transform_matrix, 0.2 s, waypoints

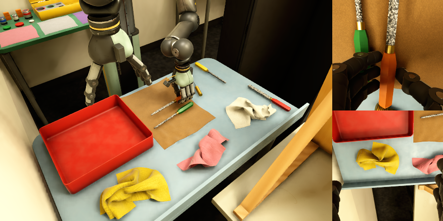R 548 -308 363, 0 0 -100, 0 100 0, 126, tips 0 -75 145, 23 74 147, 0 74 147, -23 74 147. L 398 27 46, 0 0 -100, -100 0 0, 18, tips 0 19 145, 23 -16 147, 0 -17 147, -23 -17 147. Base. Camera 974 -470 714, -58 41 -70, 60 80 -2
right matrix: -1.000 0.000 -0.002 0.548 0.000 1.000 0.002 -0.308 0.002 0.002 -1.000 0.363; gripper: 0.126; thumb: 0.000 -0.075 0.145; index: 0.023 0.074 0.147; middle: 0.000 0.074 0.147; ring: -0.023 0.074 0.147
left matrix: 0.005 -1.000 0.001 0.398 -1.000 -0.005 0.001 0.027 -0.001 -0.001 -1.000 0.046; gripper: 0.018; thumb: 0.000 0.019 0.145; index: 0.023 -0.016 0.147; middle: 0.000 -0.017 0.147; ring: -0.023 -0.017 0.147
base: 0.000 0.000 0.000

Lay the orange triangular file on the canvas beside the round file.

right matrix: -1.000 0.000 -0.001 0.548 0.000 1.000 0.001 -0.307 0.001 0.001 -1.000 0.363
left matrix: 0.011 -1.000 0.005 0.396 -1.000 -0.011 0.000 0.011 0.000 -0.005 -1.000 0.031; gripper: 0.004; thumb: 0.000 0.007 0.141; index: 0.023 -0.011 0.145; middle: 0.000 -0.009 0.145; ring: -0.023 -0.012 0.145
